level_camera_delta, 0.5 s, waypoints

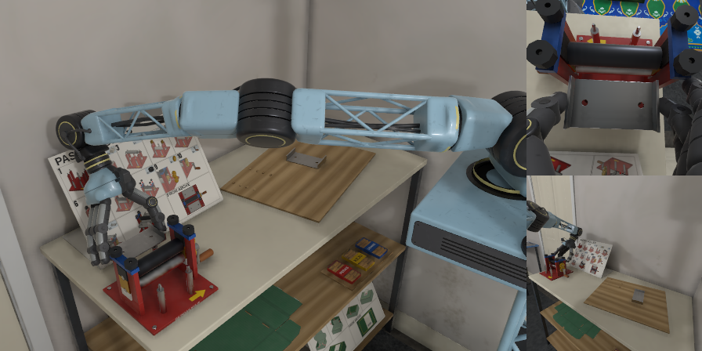R -307 738 929, 41 82 -40, -68 -1 -73, 114, tips 0 -71 176, 30 94 177, 0 66 179, -30 94 176. Camera 1707, 0 52 85, 100 1 0

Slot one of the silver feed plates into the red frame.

R505507494502500502485t500519501i500500499m500473500
